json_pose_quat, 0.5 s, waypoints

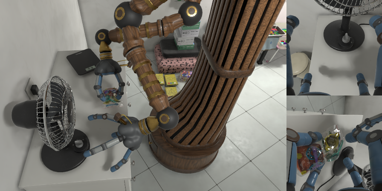R 523 240 884, -6 70 -71, 66 56 50, 80, tips 0 -52 178, 48 0 178, 0 48 178, -50 1 178. L 550 502 901, 87 -1 -50, 34 -71 61, 195, tips 0 110 179, 110 0 179, 0 -110 179, -110 0 179. Camera 436 960 1671, -6 -67 -74, -100 9 1
{"right": {"position": [0.523, 0.240, 0.884], "rotation": [0.161, -0.317, -0.868, -0.346], "gripper": 0.080, "thumb": [0.000, -0.052, 0.178], "index": [0.048, 0.000, 0.178], "middle": [0.000, 0.048, 0.178], "ring": [-0.050, 0.001, 0.178]}, "left": {"position": [0.550, 0.502, 0.901], "rotation": [0.193, 0.802, 0.326, 0.461], "gripper": 0.195, "thumb": [0.000, 0.110, 0.179], "index": [0.110, 0.000, 0.179], "middle": [0.000, -0.110, 0.179], "ring": [-0.110, 0.000, 0.179]}}

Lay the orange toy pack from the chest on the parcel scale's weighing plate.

{"right": {"position": [0.523, 0.240, 0.886], "rotation": [0.161, -0.324, -0.865, -0.348], "gripper": 0.079, "thumb": [0.000, -0.050, 0.179], "index": [0.049, 0.000, 0.179], "middle": [0.000, 0.049, 0.179], "ring": [-0.048, 0.000, 0.178]}, "left": {"position": [0.551, 0.501, 0.901], "rotation": [0.193, 0.801, 0.327, 0.462], "thumb": [0.000, 0.109, 0.179], "index": [0.110, 0.000, 0.178], "middle": [0.000, -0.109, 0.179], "ring": [-0.110, 0.000, 0.178]}}
